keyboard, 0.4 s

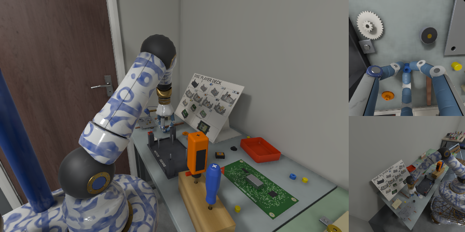R -50 420 778, 0 100 0, 21 0 98, 13, tips 0 -14 146, 13 7 146, -13 7 146. Base. Camera 437, 0 40 92, 100 0 0

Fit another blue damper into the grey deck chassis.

> r4 x13 thumb 0 2 -1 index -2 -1 -1 middle 2 -1 -1
